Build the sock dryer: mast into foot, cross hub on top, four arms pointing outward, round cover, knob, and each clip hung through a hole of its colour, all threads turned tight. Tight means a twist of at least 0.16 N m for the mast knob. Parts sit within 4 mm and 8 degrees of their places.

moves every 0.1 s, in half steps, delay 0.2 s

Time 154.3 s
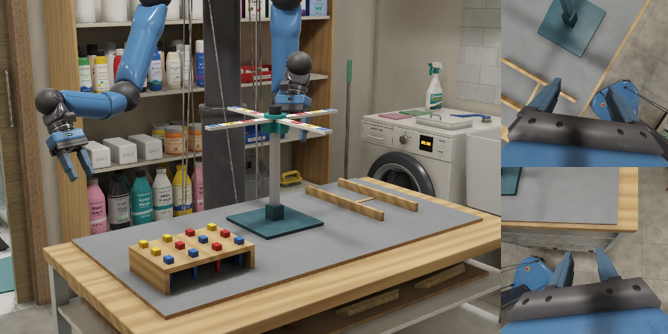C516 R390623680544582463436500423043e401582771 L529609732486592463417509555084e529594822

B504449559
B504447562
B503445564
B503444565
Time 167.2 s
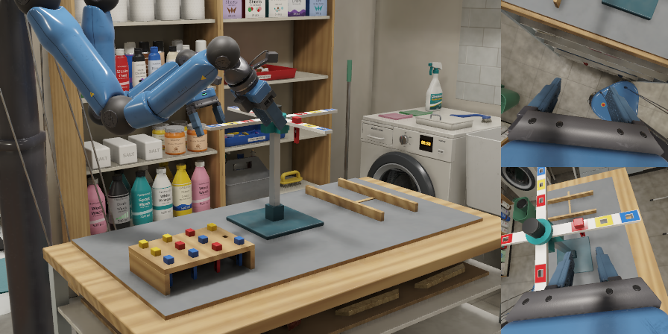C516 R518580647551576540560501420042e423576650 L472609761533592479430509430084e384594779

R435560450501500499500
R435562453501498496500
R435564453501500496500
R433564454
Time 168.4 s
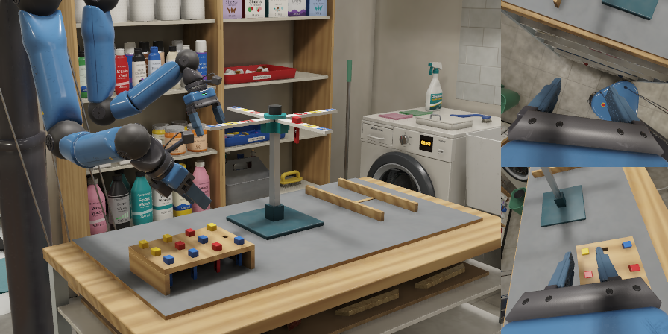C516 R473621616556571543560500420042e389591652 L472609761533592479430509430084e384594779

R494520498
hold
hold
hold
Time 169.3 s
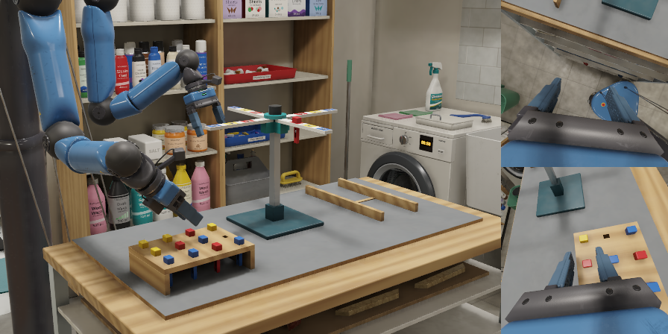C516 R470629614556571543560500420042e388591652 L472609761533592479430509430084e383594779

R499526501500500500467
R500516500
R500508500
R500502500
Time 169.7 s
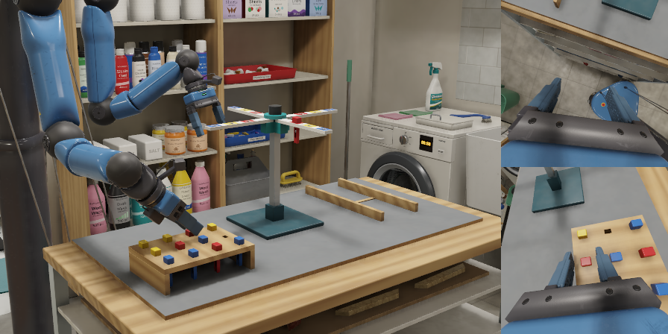C516 R470635614556571543560500420042e388591652 L472609761533592479430509430084e383594779

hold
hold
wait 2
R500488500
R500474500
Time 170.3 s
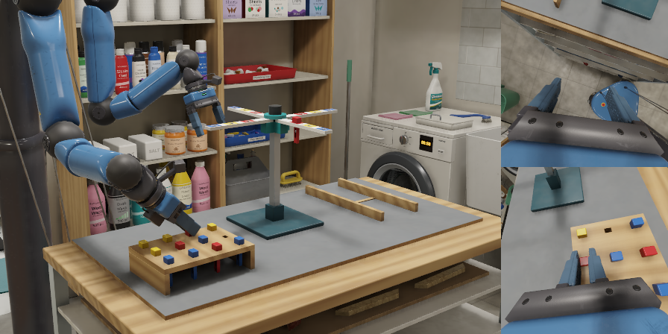C516 R470635614556571543560500420019e388591652 L472609761533592479430509430084e383594779

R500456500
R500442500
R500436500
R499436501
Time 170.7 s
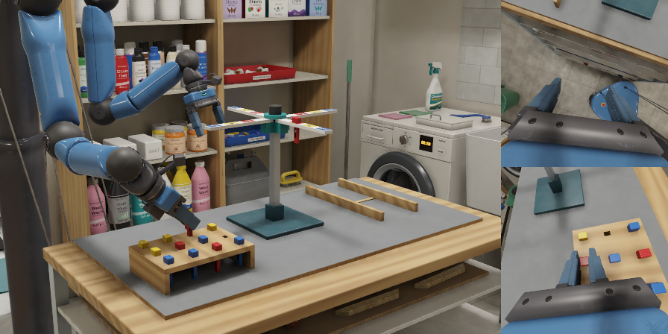C516 R470632614556571543560500420019e388591652 L472609761533592479430509430084e383594779

R499438504
R498440511
R492446536500498500500
R488452562
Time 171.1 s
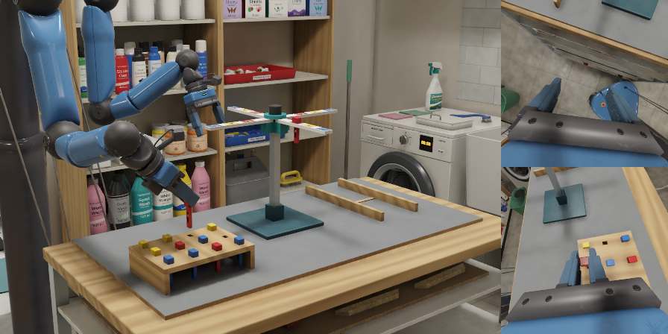C516 R470616615557571542560500420019e388591652 L472609761533592479430509430084e383594779

R488456580
R487456590501500499500
R489454594503500497500
R494454594
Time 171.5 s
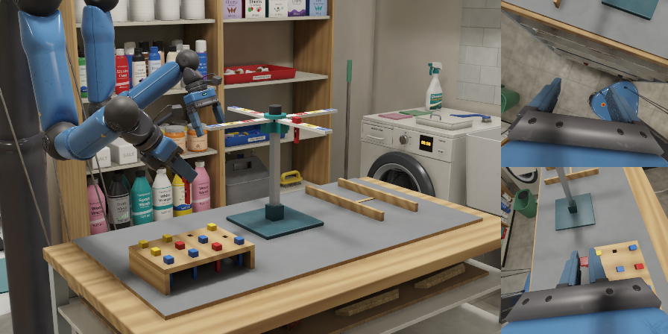C516 R468606624556571542560500420019e385592657 L472609761533592479430509430084e384594779

R503450591503500497500
R509446586504500496500
R519440581502500494500
R529436576501502496500
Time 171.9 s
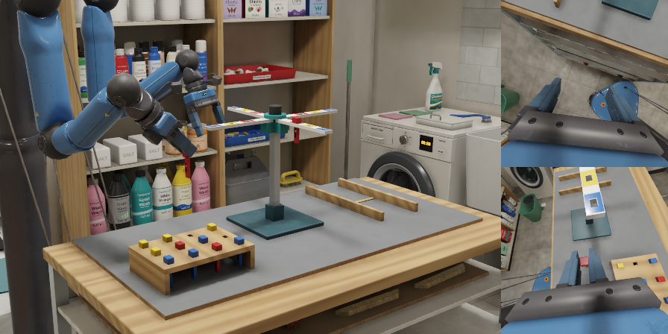C516 R467595647558570542560499420019e380594666 L472609762533592479430509430084e383594779

R541432568501502496500
R550432561
R557436556503502497500
R564438554
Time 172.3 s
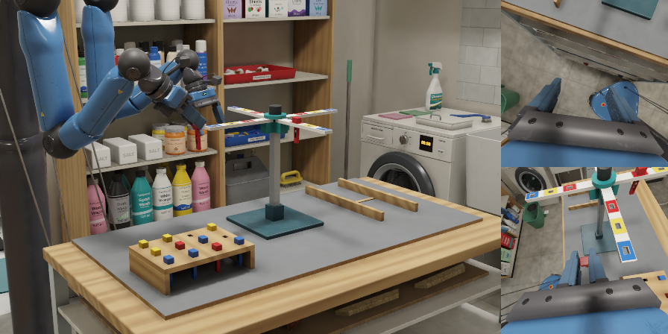C516 R473581664560568542559498419019e383594666 L472609761533592479430509430084e384594779

R570442551
R571448552499500501500
R574456555497500503500
R574466558499500504500
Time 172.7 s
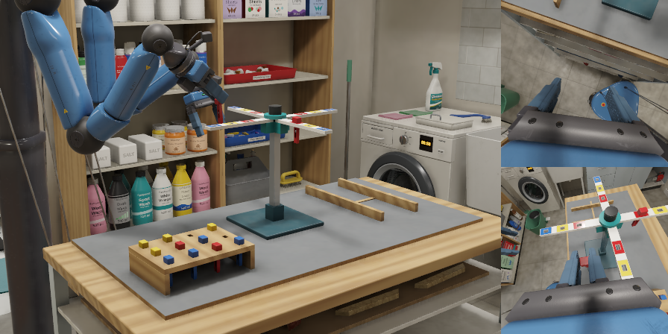C516 R487567676561567542558498419019e401590664 L472609761533592479430509430084e383594779

R567480557499500504500
R557496550499500504500
R536508535499500504500
R517516517
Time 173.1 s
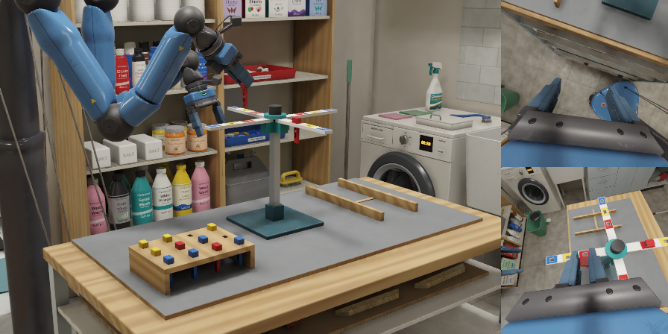C516 R503560688559569542558499419019e418582668 L472609761533592479430509430084e383594779

R506512505
hold
hold
R499500499
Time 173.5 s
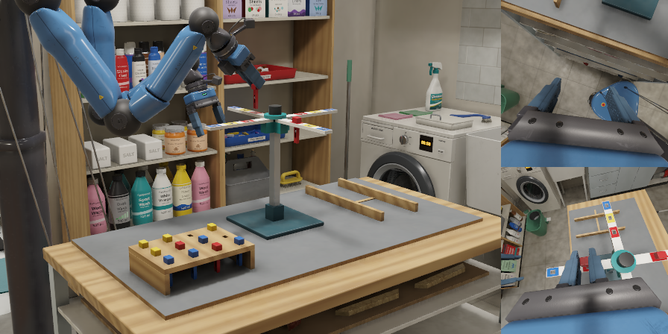C516 R508562694557571541558500419019e421580671 L472609762533592479430509430084e383594779

hold
hold
hold
R500504500
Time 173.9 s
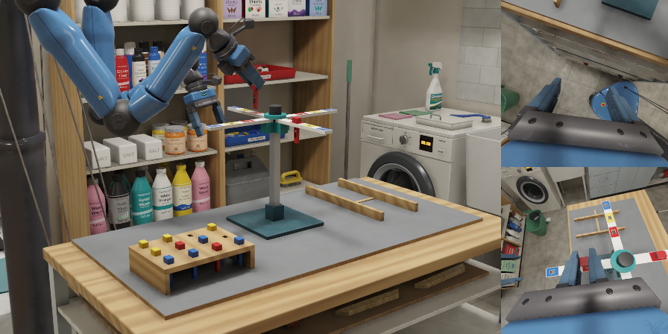C516 R508562693557571541558500419019e421580671 L472609761533592479430509430084e383594779

R499508501
R497512500
R499512499
R500512500
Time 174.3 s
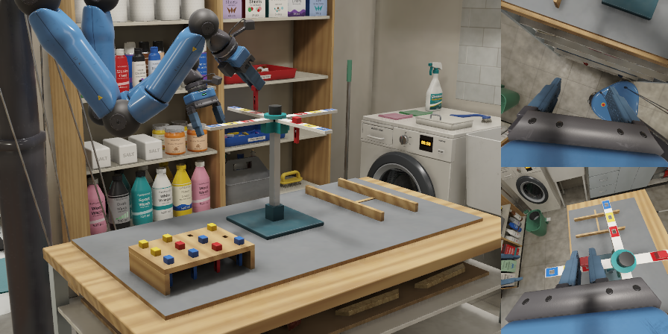C516 R508563693557571541558500419019e420581671 L472609761533592479430509430084e383594779

R500512500
R500508500
hold
hold
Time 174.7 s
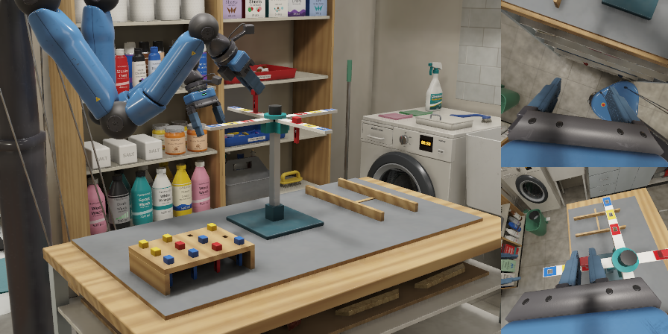C516 R508566693557571541559500419019e418582671 L472609761533592479430509430084e384594779

R500510500
R500524500
R499538499
R499544499
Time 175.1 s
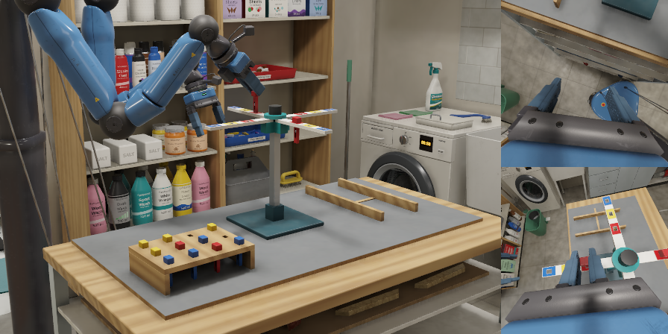C516 R508568693557571541558500419019e418582671 L472609761533592479430509430084e383594779

R500538500
R500528500500500500523
R500514500
hold
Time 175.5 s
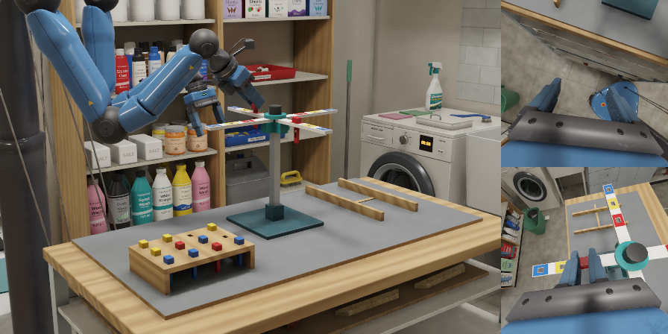C516 R508575693557571541558500419019e412585671 L472609761533592479430509430084e383594779

hold
hold
hold
hold
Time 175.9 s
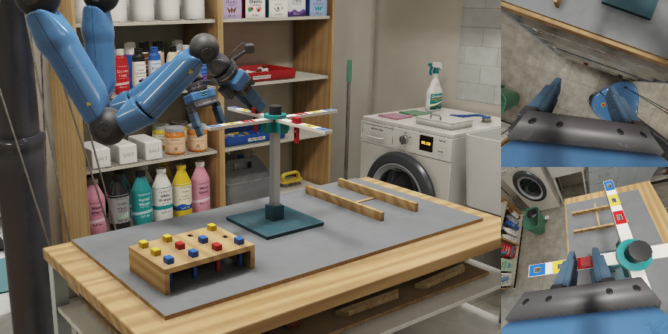C516 R508578693557571541559500419037e411586671 L472609761533592479430509430084e383594779

hold
R499488501
R497474497
R495468482
R489470461501500499500
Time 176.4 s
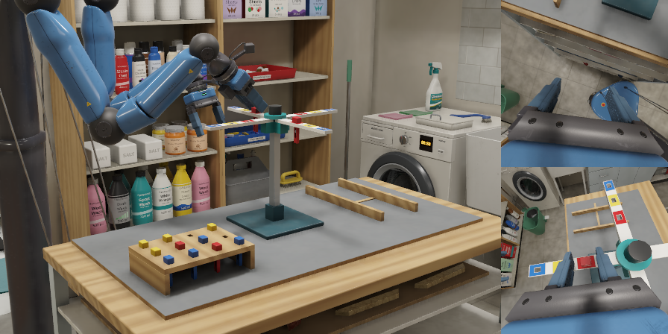C516 R508577693558571541558500419042e412586671 L472609761533592479430509430084e383594779

R480472435
R474476415504500498500
R470480404505500497500
R471486400504498498500
